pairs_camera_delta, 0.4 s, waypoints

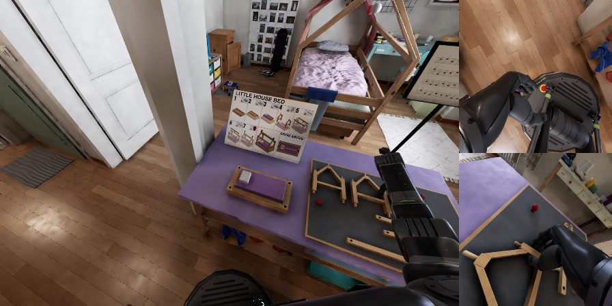R 672 187 722, 1 68 73, 93 27 -26, 18, tips 16 34 125, 22 63 126, 4 70 125, -13 62 122, -28 72 109. L -268 668 643, 76 42 50, 62 -24 -75, 60, tips 15 -9 124, 21 -84 126, 4 -84 125, -12 -85 122, -28 -87 109. Base. Head -8 46. Camera 1437, 0 -69 -73

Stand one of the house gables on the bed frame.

R: position x=+0 y=+0 z=+0 grip=-17 thumb thumb_x=+0 thumb_y=+16 thumb_z=-5 index index_x=-1 index_y=-13 index_z=-2 middle middle_x=+0 middle_y=+0 middle_z=+0 ring ring_x=+1 ring_y=-7 ring_z=-3 little little_x=+0 little_y=+1 little_z=+0 | L: position x=+0 y=+0 z=+0 grip=+1 thumb thumb_x=+0 thumb_y=+0 thumb_z=+0 index index_x=+0 index_y=+0 index_z=+0 middle middle_x=+0 middle_y=+0 middle_z=+0 ring ring_x=+0 ring_y=+0 ring_z=+0
